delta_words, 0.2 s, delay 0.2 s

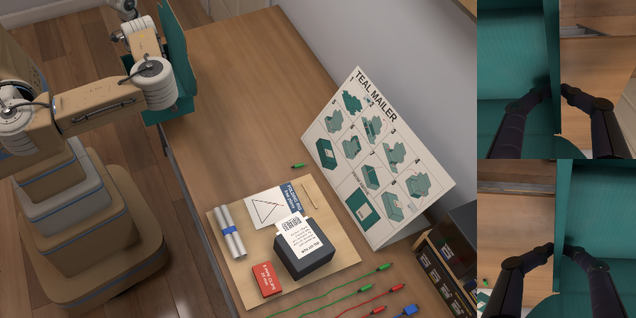R -206 1053 882, 18 98 7, -39 1 92, 2, tips 0 -9 145, 0 10 145. L -301 1053 1102, 18 98 8, -39 0 92, 2, tips 0 10 145, 0 -9 145. Base. Camera 1910, -1 84 55, 100 1 0

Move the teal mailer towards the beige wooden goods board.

R left 1 up 2 away 2 tipaway 0 close 2t500530480i500458469 L up 1 tipaway 0 close 2t500470481i500542468 B501498497
